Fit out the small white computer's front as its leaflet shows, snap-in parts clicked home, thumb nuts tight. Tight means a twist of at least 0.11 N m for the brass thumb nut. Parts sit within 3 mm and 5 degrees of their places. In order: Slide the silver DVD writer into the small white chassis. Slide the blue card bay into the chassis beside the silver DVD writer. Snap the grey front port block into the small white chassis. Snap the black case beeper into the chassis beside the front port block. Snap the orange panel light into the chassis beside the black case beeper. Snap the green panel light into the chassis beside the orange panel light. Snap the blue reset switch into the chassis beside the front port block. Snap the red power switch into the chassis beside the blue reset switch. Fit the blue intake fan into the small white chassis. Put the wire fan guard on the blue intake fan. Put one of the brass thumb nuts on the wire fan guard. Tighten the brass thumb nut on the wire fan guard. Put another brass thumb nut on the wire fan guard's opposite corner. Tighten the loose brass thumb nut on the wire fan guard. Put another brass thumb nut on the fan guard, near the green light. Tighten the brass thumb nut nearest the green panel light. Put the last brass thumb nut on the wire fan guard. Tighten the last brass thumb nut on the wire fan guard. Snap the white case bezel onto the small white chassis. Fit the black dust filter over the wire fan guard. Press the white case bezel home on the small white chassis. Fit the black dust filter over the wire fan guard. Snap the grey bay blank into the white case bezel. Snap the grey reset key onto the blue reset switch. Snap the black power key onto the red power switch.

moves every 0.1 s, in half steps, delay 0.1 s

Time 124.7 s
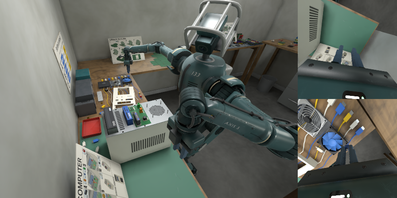C537 R451666580500600499518501598012e523601566 L526610319500600500548500412027e596582312

R515470399500492500500
R518468393499492499500
R518468393499492499500
R518468393499492499500
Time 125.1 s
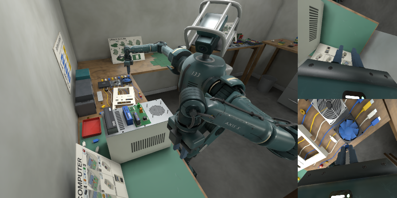C537 R454659559500600500512500599012e528601568 L526610319500600500548500412027e596582312

R518468393499492499500
R518468393499490499500
R518468393499490499500
R516468392499490499500
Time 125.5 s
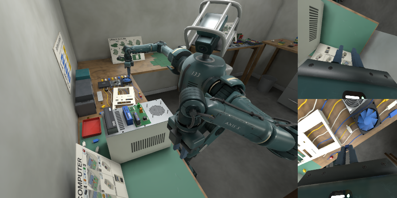C537 R458652537500600500506500600012e526600568 L526610319500600500548500412027e596582312

R516468392500492500500
R518468393500492500500
R518468393499492499500
R516468395499490499500e442478468 Le500502500
